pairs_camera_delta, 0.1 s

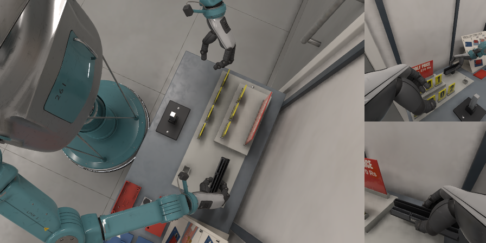R 110 196 1199, 24 -39 89, 91 41 -7, 22, tips 15 27 124, 22 63 126, 4 64 125. L 85 -179 1108, -33 60 72, -83 -55 8, 29, tips 15 -25 124, 21 -69 125, 4 -69 125. Base. Camera 2100, 1 -16 -99

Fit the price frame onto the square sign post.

R: position x=-1 y=-3 z=-16 grip=-15 thumb thumb_x=+1 thumb_y=+15 thumb_z=-4 index index_x=-1 index_y=-12 index_z=-4 middle middle_x=+0 middle_y=-5 middle_z=-2 | L: position x=+0 y=+0 z=+0 grip=+1 thumb thumb_x=+0 thumb_y=+0 thumb_z=+0 index index_x=+0 index_y=+0 index_z=+0 middle middle_x=+0 middle_y=+1 middle_z=+0 | base forward=+0 left=+0 turn_left=+0.0
